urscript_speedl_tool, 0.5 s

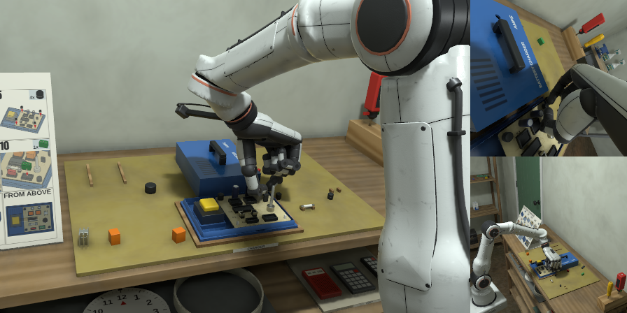R 113 457 849, 23 96 -18, 63 -1 78, 1, tips 23 51 153, 26 82 156, 9 64 89, -15 61 80, -31 59 73. Base. Camera 1310, 4 41 91, 100 -9 0

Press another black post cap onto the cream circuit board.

speedl(in_tool([-0.049, 0.063, -0.018, -0.13, 0.13, -0.50]), a=5)
rq_move(244)
set_thumb([0.002, -0.004, 0.002])
set_index([-0.002, 0.007, 0.000])
set_middle([-0.001, -0.005, 0.027])
set_ring([0.001, -0.005, 0.017])
set_little([0.001, -0.006, 0.016])
set_base([0.000, 0.000, 0.000])
